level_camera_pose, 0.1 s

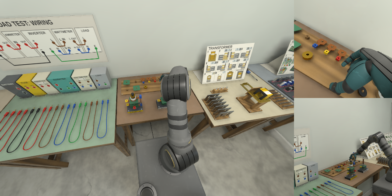R 112 540 571, -38 92 -5, -15 -1 99, 31, tips 13 10 104, 12 70 105, 5 37 62. Base. Head -10 52. Camera 613, 0 79 61, 100 0 0
R528635393462592495485499599031t500500500i500500500m500500500 B500500500 E500500

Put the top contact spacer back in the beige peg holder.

R535632376462592494485500599027t500500501i500499500m500500501
